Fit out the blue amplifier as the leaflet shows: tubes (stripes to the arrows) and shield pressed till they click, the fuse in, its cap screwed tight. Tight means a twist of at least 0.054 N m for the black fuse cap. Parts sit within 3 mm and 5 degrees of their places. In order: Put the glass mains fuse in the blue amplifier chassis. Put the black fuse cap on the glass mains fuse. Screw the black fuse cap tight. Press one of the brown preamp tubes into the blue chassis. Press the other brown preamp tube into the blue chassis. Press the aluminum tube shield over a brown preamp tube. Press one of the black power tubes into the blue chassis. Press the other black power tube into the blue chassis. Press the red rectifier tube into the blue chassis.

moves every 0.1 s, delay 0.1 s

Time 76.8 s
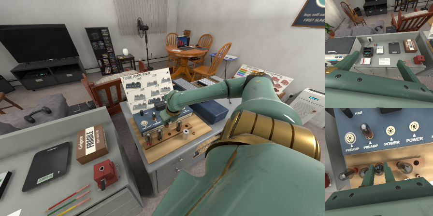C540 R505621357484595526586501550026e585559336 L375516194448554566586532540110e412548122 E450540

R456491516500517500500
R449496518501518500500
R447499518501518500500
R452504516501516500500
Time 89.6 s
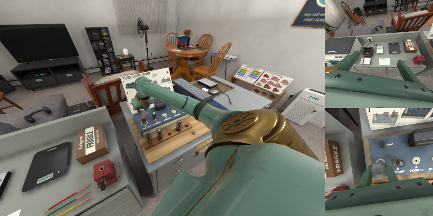C540 R471615370481594527581500559036e548585338 L375516194448554566586532540110e412548121 E450540

R500510500
R500513499
R500514500
R500514500
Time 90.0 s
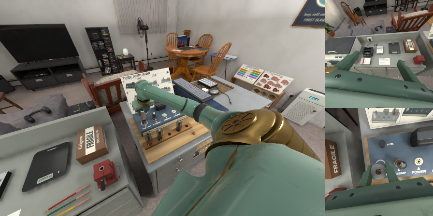C540 R471620370481594527581500558036e549587337 L375516194448554566586532540110e412548121 E450540

R501513500
R501511500
R500509500
R500507500
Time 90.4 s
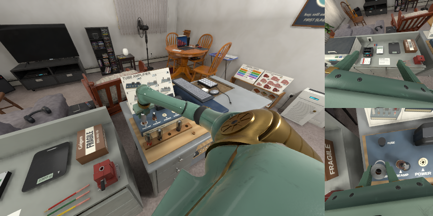C540 R471625370481594527581500559036e549589336 L375516194448554566586532540110e412548121 E450540

hold
hold
hold
R501503499
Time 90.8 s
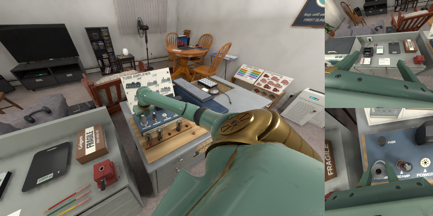C540 R471627370481594527581500559036e549590335 L375516194448554566586532540110e412548121 E450540

R501506499
R500508500
R500508500
R500508500
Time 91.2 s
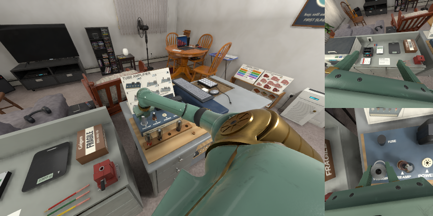C540 R471629370481594527581500559036e549590334 L375516194448554566586532540110e412548121 E450540

R501508500
R501510500
R500512500
R500512501
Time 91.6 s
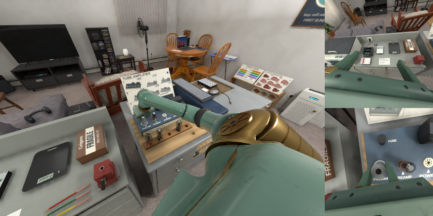C540 R471630370480594528581500558036e550591335 L375516194448554566586532541110e412548122 E450540

hold
R500509501
R501505501e499504498
R500501501
R500498501
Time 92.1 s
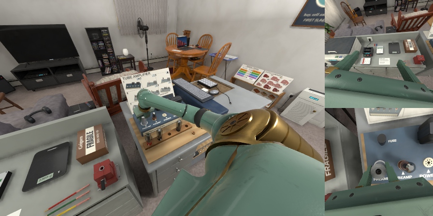C540 R471629370480594528581500558036e550592334 L375516194448554566586532540110e412547122 E450540

hold
hold
hold
R500497501500500500520
hold
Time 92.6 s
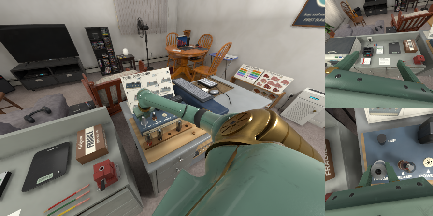C540 R471629370480594527581500559036e549591334 L375516194448554566586532540110e412547121 E450540

hold
hold
hold
hold
R501496498
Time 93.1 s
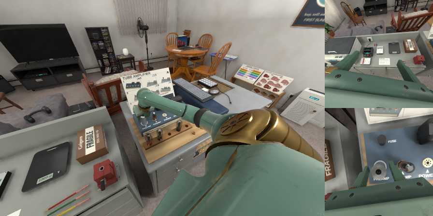C540 R471629370480594527581500559056e549591334 L375516194448554566586532540110e412547121 E450540

R503491496
R507485489500501500500
R512483481500502500500
R519484472500502500500
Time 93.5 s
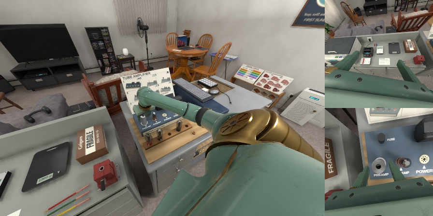C540 R474623365481594528582500557056e553589335 L375516194448554566586532540110e412547121 E450540

R525488464499503500500
R531493461499504500500
R535497461499504499500e536487496
R537501466499504499500
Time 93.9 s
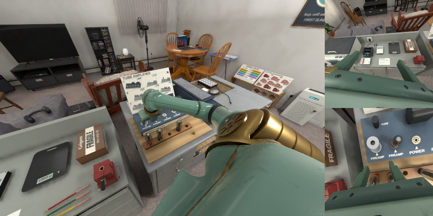C540 R486620350482594529585500553056e567584334 L375516194448554566586532540110e412548121 E450540

R536505473500504500500
R530509483500503500500
R522510491499502499500
R512510497499501499500
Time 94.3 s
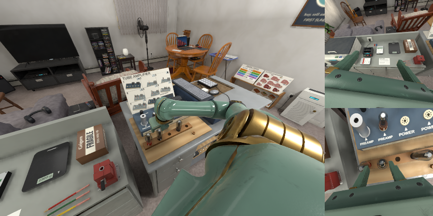C540 R498623342483594530587500549056e580577332 L375516194448554566586532540110e412548122 E450540

R504508501
R501505501
R500502500
hold
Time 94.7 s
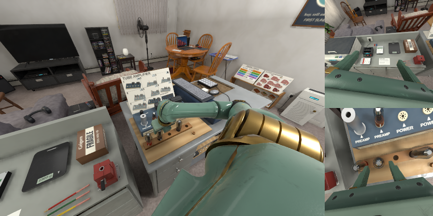C540 R499625342483594529587500549056e581577331 L375516194448554566586532540110e412548121 E450540

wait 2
R500503501500500500497
R499508502500501500495
R498515504
R498520506
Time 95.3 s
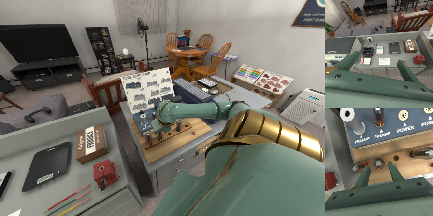C540 R499628343484594529588500548051e580580330 L375516194448554566586532540110e412548121 E450540

R497520506
R497517506
R498512504
R500507502
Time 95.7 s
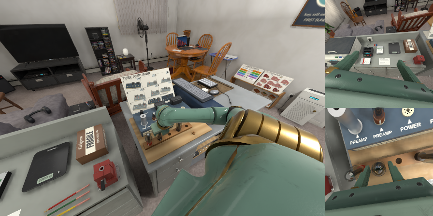C540 R498636346484594529588500548051e579584328 L375516194448554566586532540110e412548121 E450540

R500503500
hold
hold
R500499500500500500460
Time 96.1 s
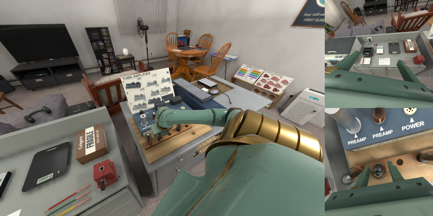C540 R498637346484594529588500548051e579585328 L375516194448554566586532540110e412548121 E450540

R500499500500500500460
R501499500501500500460
R501500500501500500490e501503498
R500500500500500500490e501503498
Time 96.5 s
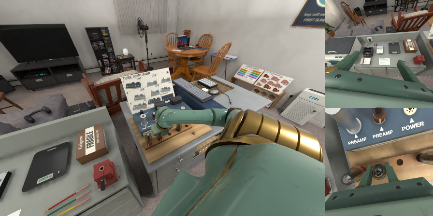C540 R498637346484594530588500548035e579585328 L375516194448554566586532540110e412548121 E450540

R500500500500500500490
hold
hold
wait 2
R500497500
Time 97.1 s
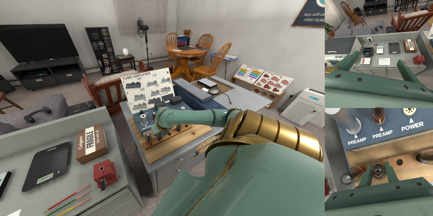C540 R498637346484594530588500548035e579585327 L375516194448554566586532540110e412548121 E450540

R500494500
R500486504
R499479509
R499472518
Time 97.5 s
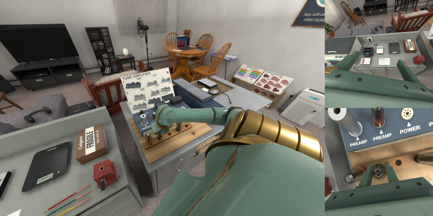C540 R497632348484594530588500548035e579582330 L375516194448554566586532540110e412548121 E450540

R498468526
R499469536
R501474544
R505483549500500501500e497494505
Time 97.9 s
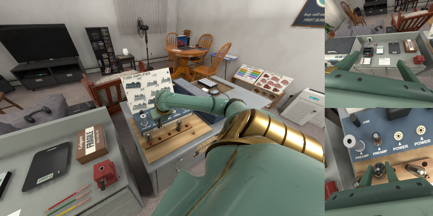C540 R497621360484594530587499548035e578577334 L375516194448554566586532541110e412548121 E450540

R509491551
R513498549
R516502543
R516506532
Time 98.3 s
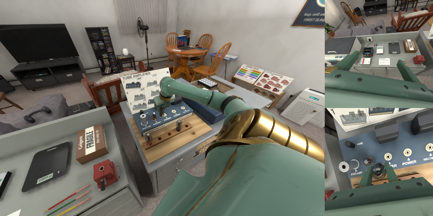C540 R502618382483594529587501549035e576575335 L375516194448554566586532540110e412548121 E450540

R513508522
R507509511
R503507504
R501504500
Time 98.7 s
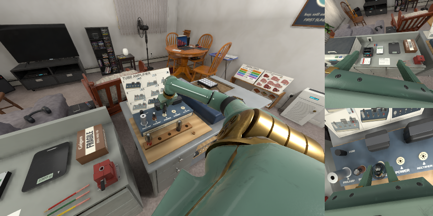C540 R505621389483594530587500549035e576575335 L375516194448554566586532540110e412548121 E450540

hold
hold
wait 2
R500502500500500499500
R499505500
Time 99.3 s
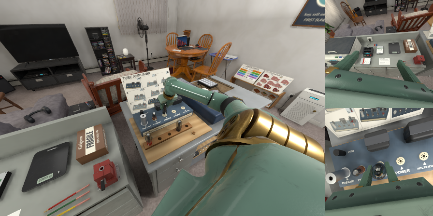C540 R505622389484594530587500548035e576576335 L375516194448554566586532540110e412548121 E450540

R499505500499500499500
R500504500
R500503500
R501503500
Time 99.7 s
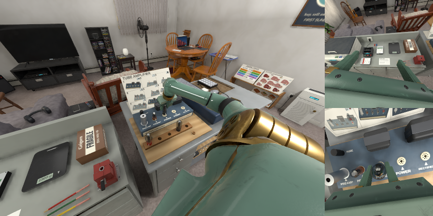C540 R505624389485594529587499549035e575577335 L375516194448554566586532540110e412548121 E450540

R501503500
R500503500
hold
hold
